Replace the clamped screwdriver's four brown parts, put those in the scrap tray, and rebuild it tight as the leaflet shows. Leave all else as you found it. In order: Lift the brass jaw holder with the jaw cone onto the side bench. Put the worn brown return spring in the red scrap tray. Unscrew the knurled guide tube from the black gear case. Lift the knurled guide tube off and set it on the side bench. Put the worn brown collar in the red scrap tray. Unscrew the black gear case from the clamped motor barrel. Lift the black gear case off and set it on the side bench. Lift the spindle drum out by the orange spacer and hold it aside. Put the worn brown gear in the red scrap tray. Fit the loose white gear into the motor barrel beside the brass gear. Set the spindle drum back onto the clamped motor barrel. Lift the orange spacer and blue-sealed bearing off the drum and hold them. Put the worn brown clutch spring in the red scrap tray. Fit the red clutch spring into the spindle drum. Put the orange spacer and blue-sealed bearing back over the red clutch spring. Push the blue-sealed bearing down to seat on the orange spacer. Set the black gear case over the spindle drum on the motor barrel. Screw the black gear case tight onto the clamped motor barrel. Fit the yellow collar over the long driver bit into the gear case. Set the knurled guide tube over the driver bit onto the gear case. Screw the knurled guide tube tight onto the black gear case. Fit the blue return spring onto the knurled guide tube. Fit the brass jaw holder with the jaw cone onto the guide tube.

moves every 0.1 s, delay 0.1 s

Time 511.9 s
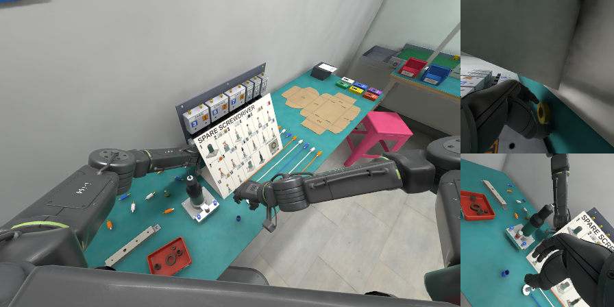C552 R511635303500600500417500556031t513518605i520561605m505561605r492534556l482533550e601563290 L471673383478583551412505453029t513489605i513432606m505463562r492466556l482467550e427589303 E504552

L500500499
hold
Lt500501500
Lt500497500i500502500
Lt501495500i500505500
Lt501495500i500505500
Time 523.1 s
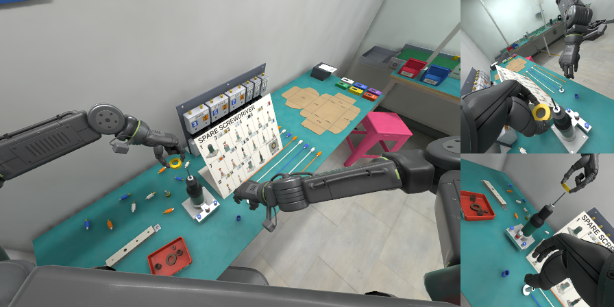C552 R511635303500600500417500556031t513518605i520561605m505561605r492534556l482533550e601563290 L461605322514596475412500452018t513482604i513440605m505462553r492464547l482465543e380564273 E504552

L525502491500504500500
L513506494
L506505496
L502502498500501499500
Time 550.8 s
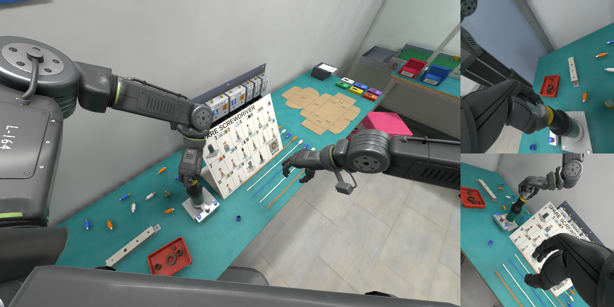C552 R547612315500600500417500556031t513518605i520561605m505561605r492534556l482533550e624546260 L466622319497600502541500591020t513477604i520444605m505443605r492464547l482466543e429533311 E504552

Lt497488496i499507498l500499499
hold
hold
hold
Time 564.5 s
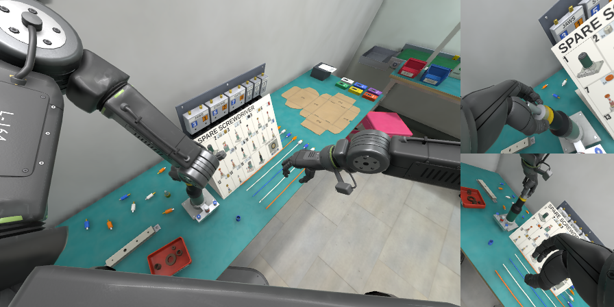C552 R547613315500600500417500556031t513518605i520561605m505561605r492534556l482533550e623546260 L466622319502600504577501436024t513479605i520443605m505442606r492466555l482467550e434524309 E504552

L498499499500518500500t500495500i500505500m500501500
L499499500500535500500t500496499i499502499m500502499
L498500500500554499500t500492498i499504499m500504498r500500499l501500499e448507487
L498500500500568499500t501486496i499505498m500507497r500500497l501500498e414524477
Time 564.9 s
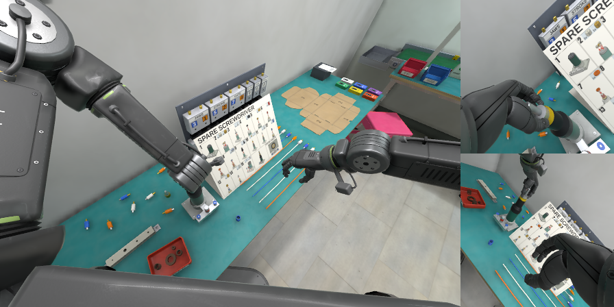C552 R547613315500600500417500556031t513518605i520561605m505561605r492534556l482533550e623546260 L466622320503600503561501420022t513479605i520444605m505444606r492466555l482467550e432522308 E504552

L498500499500575499500e391538462
L497499500501577499500t501485496i499506499m500507498l501500498e395540449
L498499500502577499500i499506499r500500498l500500498e410536443
L498499500502572499500r500500498e436527450
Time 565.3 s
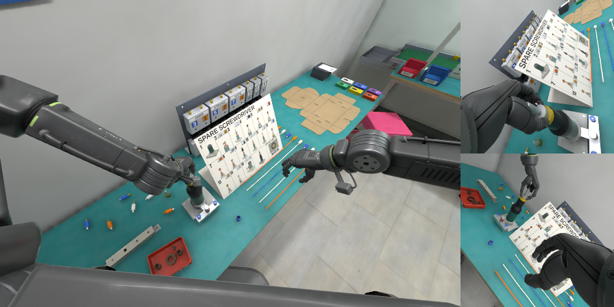C552 R547612315500600500417500556031t513518605i520561605m505561605r492534556l482533550e624546261 L466622319504600497486498401020t514478605i520445605m505445605r492466552l483467547e405530299 E504552

L498499500502565499500t499486496i499507498r500500498l500500498e459517463
L499499500502557498500e478508478
L499499501501550497500t498487496r500500498l500499498e491502490
L499498502501543497500
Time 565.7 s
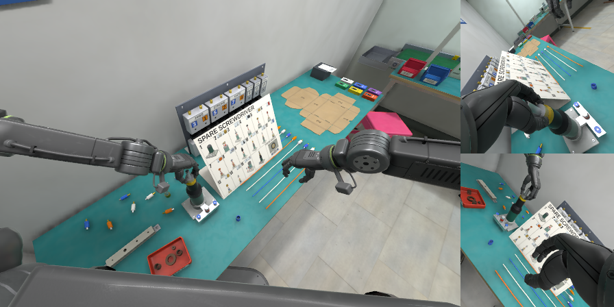C552 R547613315500600500417500556031t513518605i520561605m505561605r492534556l482533550e623546261 L465622319501600495421498439020t514476604i520444606m505443605r492466550l482467545e388536285 E504552

L499499503501540498500e501506503
L500499503501543499500i499509498m500509497r500499499l500499499e498526504
L500499502500549499500e495541504
L500498500499558498500
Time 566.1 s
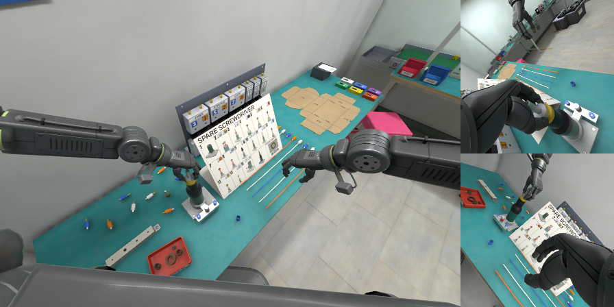C552 R547612316500600500417500556031t513518605i520561605m505561605r492534556l482533550e623546261 L465622320499600496402498480020t514477604i521444606m505444605r492465548l482465544e387542287 E504552

L500498500498566497500
L501498499498573497500t498488497m500507498r499499499e532520535
L502498499498577498500e544508542
L502498498498578498500e552501544
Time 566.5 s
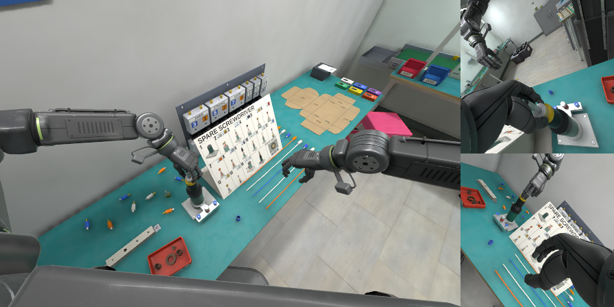C552 R547613316500600500417500556031t513518605i520561605m505561605r492534556l482533550e623546261 L465623320497600497414499551020t513476604i521443606m505444606r491465547l482465543e394550295 E504552

L502499499498579499500e560489543
L502499498499579500500e567477540
L502498498499579500500e576461535
L501498498500579501500e581452527
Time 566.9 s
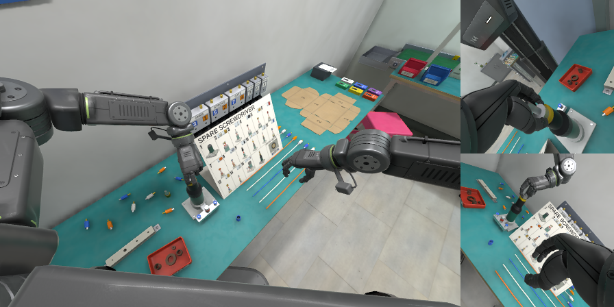C552 R547612315500600500417500556031t513518605i520561605m505561605r492534556l482533550e623546260 L466622319496600499482500598020t512477605i521445606m505444605r491465547l482465543e413544307 E504552

L501498499500579501500e580453518
L500498499500570502500e565462509
L500498499499548502500
L500498499499526501500
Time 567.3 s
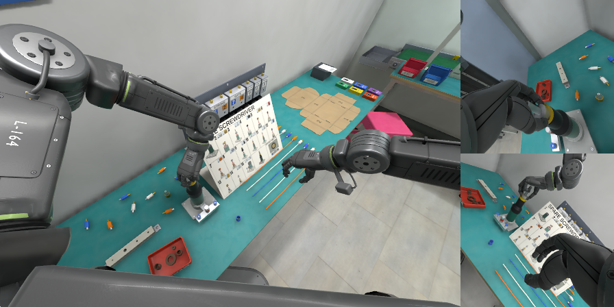C552 R547612315500600500417500556031t513518605i520561605m505561605r492534556l482533550e623546261 L466622319496600502554500584020t512477605i521444606m505444605r491465547l482465543e432531312 E504552

hold
hold
L500499499
Lt500490497i498506498m501505498r500499499l500500499
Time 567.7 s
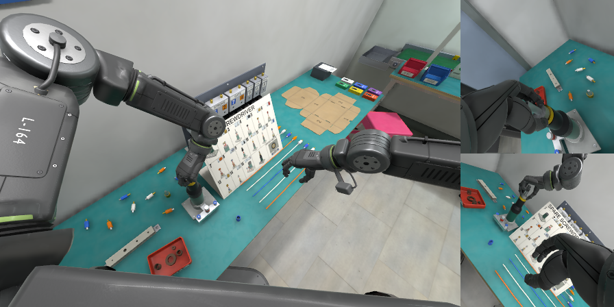C552 R547612315500600500417500556031t513518605i520561605m505561605r492534556l482533550e623546260 L466622319496600502562501579021t512477605i520444606m505444606r491464547l482465543e435530312 E504552

L500499499500499500500t500494499i499504499m500503499r500499500
L500499499500496500500t500499500i500501500m500501500r500501500l500500501
L500499499500492500500t500501500i501500500m499500500r500501500l500500501
L500499499500488500500t500501500i500499500m500499500e497501500
L500499499500478500500t500502500i500498500m500498500
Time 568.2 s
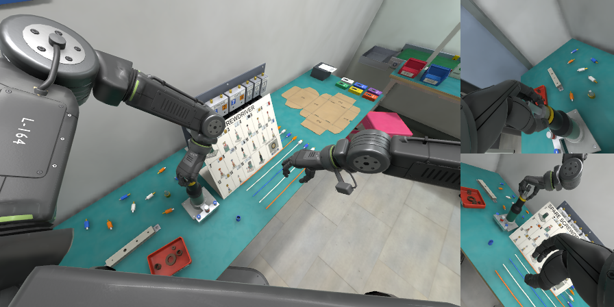C552 R547612315500600500417500556031t513518605i520561605m505561605r492534556l482533550e623546260 L466622319496600501556501583024t512479605i521443606m505443606r491465547l481465543e434531312 E504552

L500499499501459500500t500502500i500498500m500498500e482505498
L500500499500441500500t500505499i499495499m500495499r500500501l501501502
L499500500500429500500t500503499m500497499r500501505e445523489
L498500500500424500500t500502500i499498500e429533481
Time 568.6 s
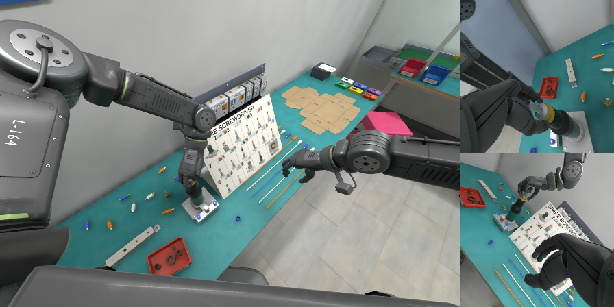C552 R547613315500600500417500556031t513518605i520561605m505561605r492534556l482533550e623546260 L466622319495600500517501598031t512482604i521439605m505439605r491465548l482466544e429532311 E504552

L497499501500423500500l501502503e421542472
L496499500499422499500i500501500m501500500r500500502e422541463
L496499500499421499500r500500502e428533456
L497499500500421499500l500500501e439520454
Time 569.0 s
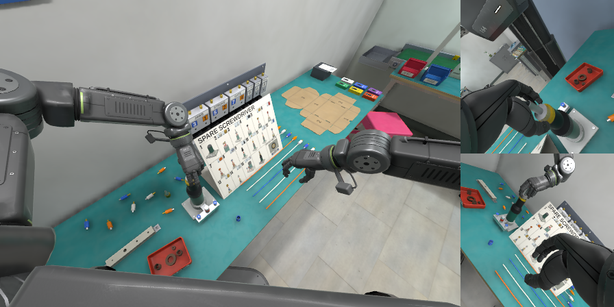C552 R547612315500600500417500556031t513518605i520561605m505561605r492534556l482533550e624546260 L466622319496600496431500573032t512483605i520438605m505438605r492466553l482468548e402545300 E504552

L498499500500421499500r500500502l500500501
L499498499500423499500e455506454
L500498499501428499500l500500501e465509460
L500497498501434498500r500500501e472513465
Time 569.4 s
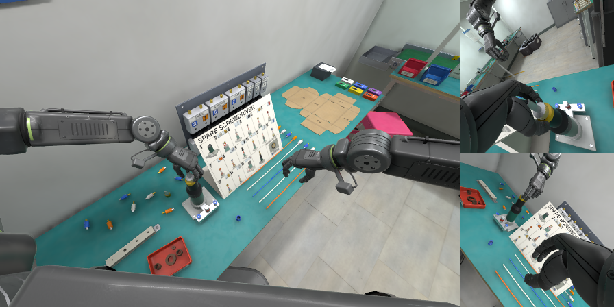C552 R547612315500600500417500556031t513518605i520561605m505561605r492534556l482533550e623546260 L465623320498600495400498507032t512483605i520439605m506438605r492466555l482468549e390547290 E504552

L501497497501439498500l500499501
L502497497501440497500
L502498498501436498500
L501498500502430498500
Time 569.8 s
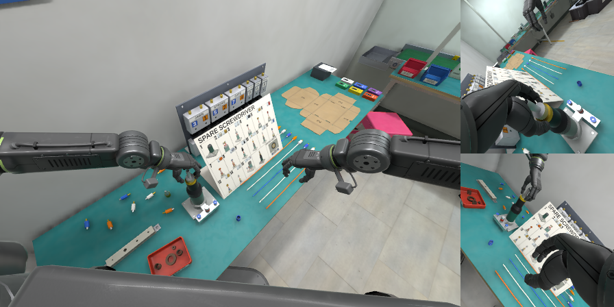C552 R547612315500600500417500556031t513518605i520561605m505561605r492534556l482533550e623546261 L465623319501600495422497437033t512483605i520438605m506438605r492466555l482467550e382552279 E504552

L501497502503427499500
L501497502504428499500e525523533
L503497501503434498500m499501500e542495551
Re500502500 L503498500502445499500e557457561
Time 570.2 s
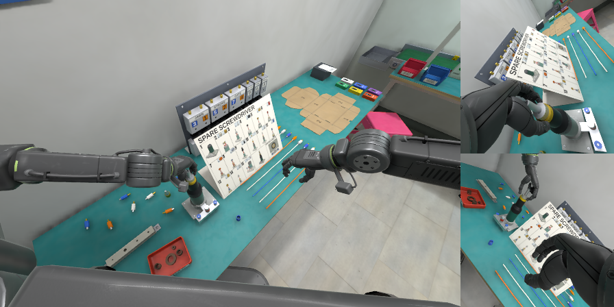C552 R547612316500600500417500556031t513518605i520561605m505561605r492534556l482533550e624546261 L466623319505600498487499401033t512483605i520438605m505438605r492466555l482467550e388559287 E504552

L501498500502455500500e569430560
L498498500502462502500e574424550
L495497501501464503500m501500500e574432537
L495497500500456503500e580442529
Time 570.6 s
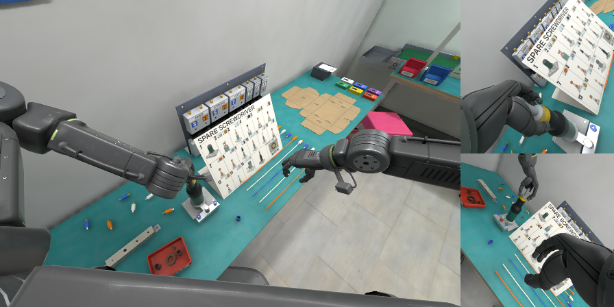C552 R547612315500600500417500556031t513518605i520561605m505561605r492534556l482533550e623546260 L467623319507600501526499404032t512483605i520438605m505438605r492466555l482467550e402544301 E504552

L495498500500444503500e585453522
L497498500500447503500e571467515
L498498500501462503500
hold
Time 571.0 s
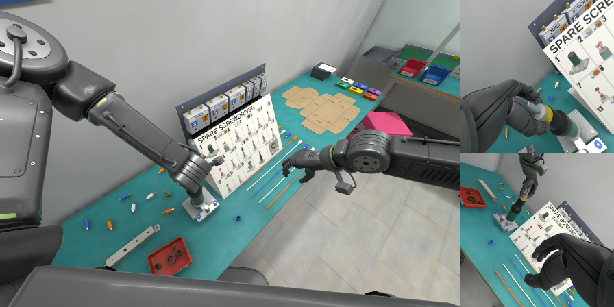C552 R547613315500600500417500556031t513518605i520561605m505561605r492534556l482533550e623546260 L466622319503600504574500433033t512483605i520438605m506438605r492466555l482467550e429527309 E504552

L498499499500492501500
hold
hold
Lt500498500
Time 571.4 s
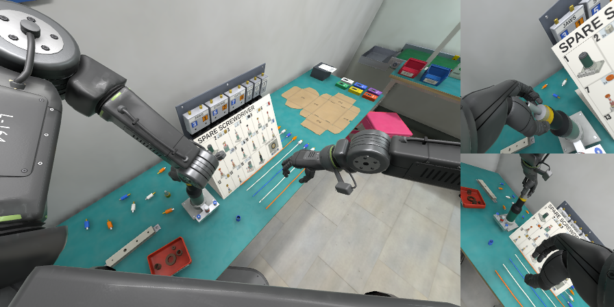C552 R547613315500600500417500556031t513518605i520561605m505561605r492534556l482533550e623546260 L466622319502600504579501438033t512483605i520438605m506438605r492466555l482467550e431527310 E504552

L500499499500502500500t500494500i500505500m500505500e504495499
L500499499500504500500e506492498
L499499499500507500500t500494500i500505500m499505500e506492497
L499499499500509500500t500497500i500505500m499500500
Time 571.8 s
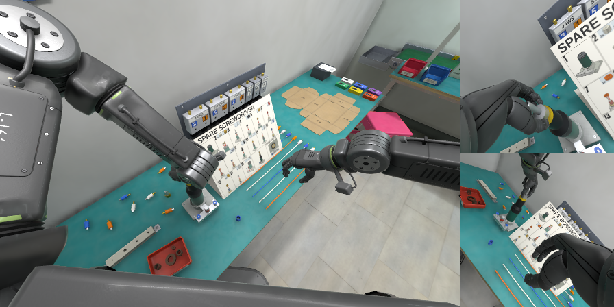C552 R547612315500600500417500556031t513518605i520561605m505561605r492534556l482533550e623546260 L466622319502600504577501436024t512479605i520443605m506442606r492466555l482467550e432525309 E504552

L499500499500512500500t500500499i500505500
L499500499500517500500t501488497i499505499m500506498r500500499
L499500500500530500500t502477492i498510496m500512496r500500497l501500498
L499500500500544500500t502480494i498508497m500509497e465500491
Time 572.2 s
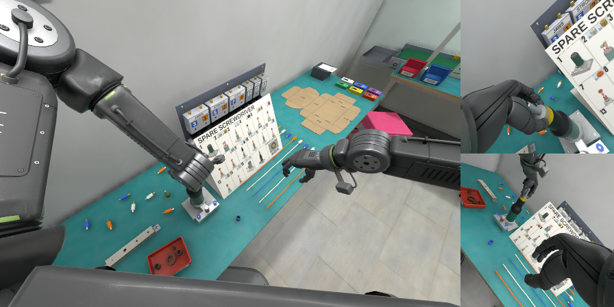C552 R547612315500600500417500556031t513518605i520561605m505561605r492534556l482533550e623546260 L466622319503600503564501423021t513477604i520444605m505443605r492466554l482467549e431523308 E504552

L498499500500555500500t502479493i499509497m500509497l501500498e438513483
L498499500501558500500t502476491i499510497m500510496r500500498l501500498e420523476
L498499500501552499500t503473489i499512496m500511495r500500498e423527471
L498499500501543499500t503471488i498513496m500513495r500500498l500500498e436524470
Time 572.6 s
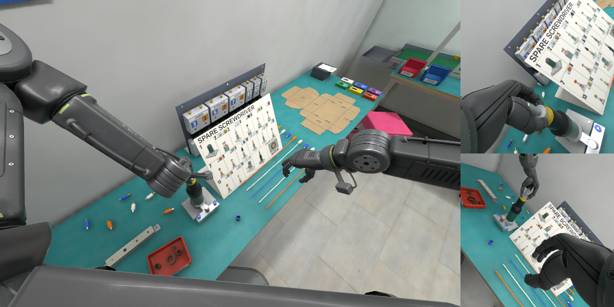C552 R547612315500600500417500556031t513518605i520561605m505561605r492534556l482533550e624546261 L466622319504600500511500401020t513477604i520445605m505444605r492466552l483467547e411528303 E504552

L499499500501536500500t503470487i498514495r500500498l500500498e449520472
L499499500501533500500m499513495r500500498e457518472
L499499500501532499500r500500498l500499498e464514473
L499499501501531499500e469511475
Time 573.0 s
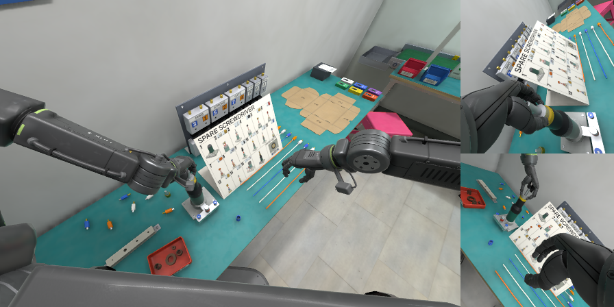C552 R547612315500600500417500556031t513518605i520561605m505561605r492534556l482533550e623546261 L466622319504600499473500404019t513477604i521445605m505445605r492466549l482467544e396534294 E504552

L500499501500531499500e475509478
L500499501500531499500r500499499l500499499e480507481
L500499501500531500500e485504485
L500499501500530500500e488503488
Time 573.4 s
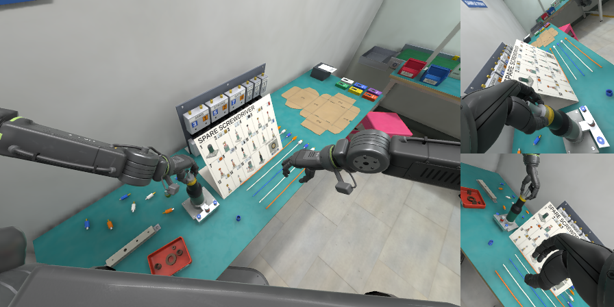C552 R547613316500600500417500556031t513518605i520561605m505561605r492534556l482533550e624546261 L466623319504600498442500418019t513476604i521445605m504445605r492466548l482465543e390536288 E504552

L500499501500530500500e493502492
L500499500500530499500t502471487r499499499
L500499501500530499500
L500499501500530499500e503497503
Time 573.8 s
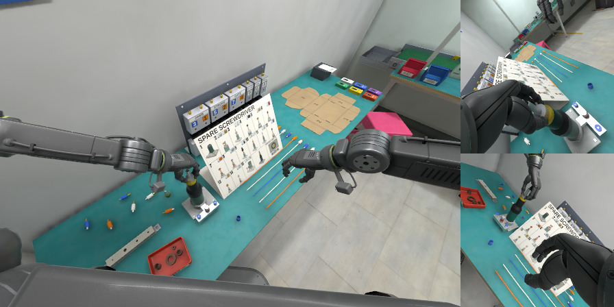C552 R547612315500600500417500556031t513518605i520561605m505561605r492534556l482533550e623546261 L466622319502600496421500438019t513476604i521445605m504444605r491465547l482465543e388537285 E504552

L500499501500530499500e503501504
L501499501501531499500e498514502
L501499501501531499500e493526499
L501498500500531499500e493534499
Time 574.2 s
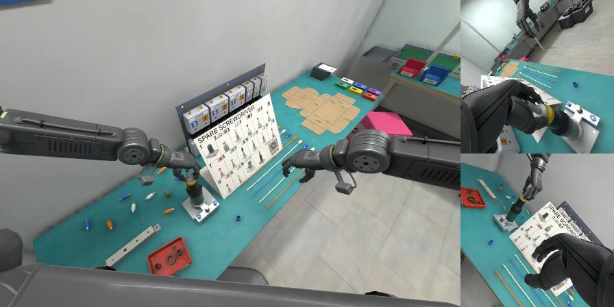C552 R547612316500600500417500556031t513518605i520561605m505561605r492534556l482533550e623546261 L466623320501600496405500470019t514476604i521444605m504445605r491465547l482465543e387539286 E504552

L501498500500531499500e496535501
L501498500499532499500
L501498500500532499500
L501498500500531499500t500471488i497516495r500499500
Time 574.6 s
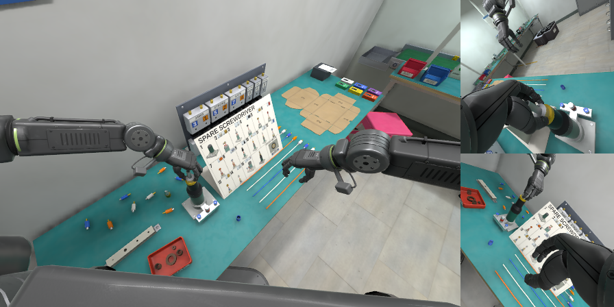C552 R547613316500600500417500556031t513518605i520561605m505561605r492534556l482533550e624546261 L466623320500600495400501504019t514476604i521444605m504444605r491465547l482465543e387548287 E504552

L501498499500531500500
L501499499500531500500
L501499499500531500500
L501499499500531500500
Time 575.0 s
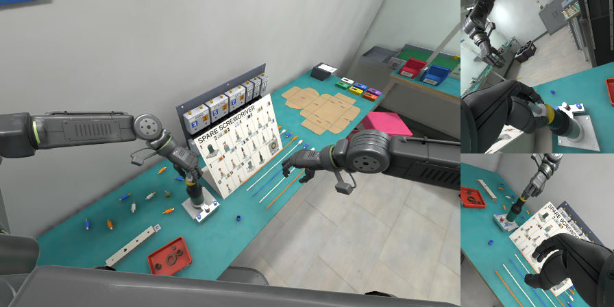C552 R547613315500600500417500556031t513518605i520561605m505561605r492534556l482533550e624546261 L466623320499600496407501536019t515476604i521444605m504445605r491464547l482465543e391551291 E504552

L501498499500526500500t498472487i497516494
L501499499500520500500e513501514
L501498499500514500500
L501499499500512501500
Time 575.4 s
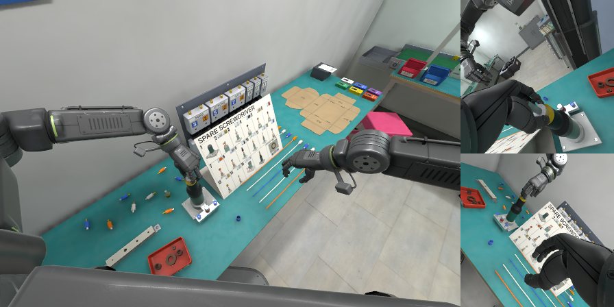C552 R547613315500600500417500556031t513518605i520561605m505561605r492534556l482533550e624546261 L466623320499600496418501557019t517476604i521444605m504445605r491464547l482465543e395552295 E504552

L501499499500511501500t495472487
L501498499500511501500
L501498499500511500500t493472487e510497509
L501499499500511500500
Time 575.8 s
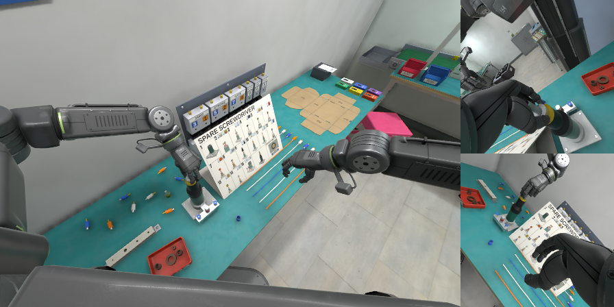C552 R547613315500600500417500556031t513518605i520561605m505561605r492534556l482533550e624546260 L466623320498600496425501566019t516476604i521444605m504445605r491464547l482465543e397552297 E504552

L501499499500511501500
L501499498500511501500
L500499499500498500500
Lt493472487m501511495
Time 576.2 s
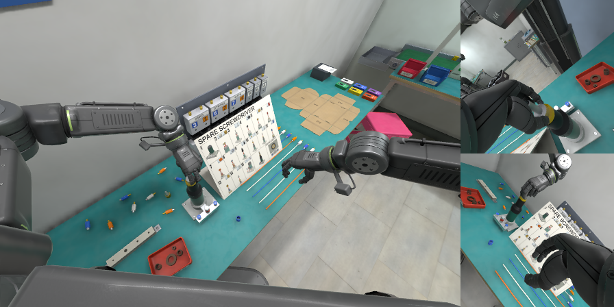C552 R547613315500600500417500556031t513518605i520561605m505561605r492534556l482533550e623547260 L466623320497600496431501572019t515476604i520444605m504446605r491464547l482465543e399552299 E504552

hold
hold
hold
L501499499500508500500
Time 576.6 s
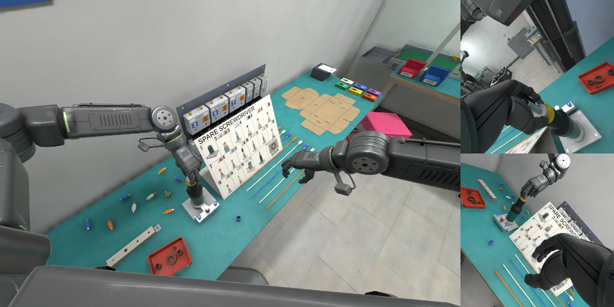C552 R547613315500600500417500556031t513518605i520561605m505561605r492534556l482533550e623547261 L466623320498600496427501568019t514476604i521444605m504445605r491464547l482465543e398552298 E504552

L501499499500515500500
L501499498500521500500
L501499498500523500500t493472488
L501499498500518500500
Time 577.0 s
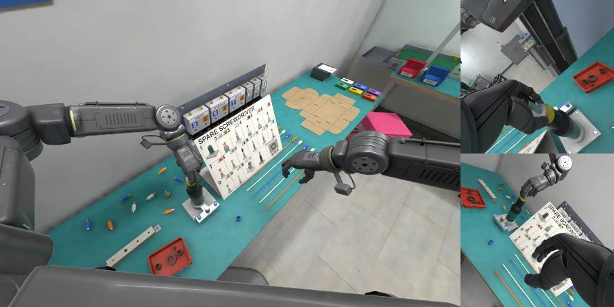C552 R547613315500600500417500556031t513518605i520561605m505561605r492534556l482533550e624547261 L466623320498600496437502578019t515476604i521444605m504445605r491464547l482465543e400553299 E504552

hold
hold
Lt491471487
hold
